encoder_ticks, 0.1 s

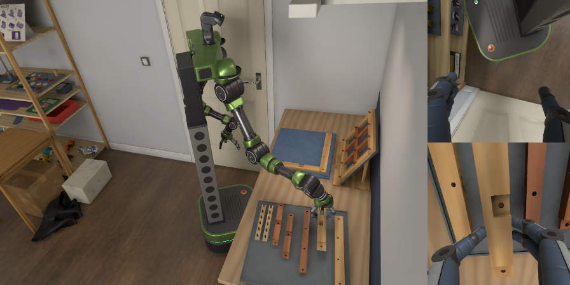R joints 60 23 73 25 -64 140, 412 -707 858, 0 0 -100, -91 41 0, 35, tips 0 -26 145, 12 26 147, -12 26 147. L joints -24 -41 103 1 -98 1, 90 215 684, 7 -3 -100, -92 39 -7, 126, tips 0 75 145, 12 -74 147, -12 -74 147. Torso joints 670. Base. Camera -122 -1704 2205, 4 80 -60, 98 -15 -13
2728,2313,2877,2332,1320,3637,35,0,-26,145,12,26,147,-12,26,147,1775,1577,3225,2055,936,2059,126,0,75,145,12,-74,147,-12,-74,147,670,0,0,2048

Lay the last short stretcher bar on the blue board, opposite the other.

2683,2207,3042,2341,1247,3629,20,0,-10,141,12,13,143,-12,12,143,1776,1577,3225,2055,936,2058,126,0,75,145,12,-74,147,-12,-74,147,670,0,0,2048
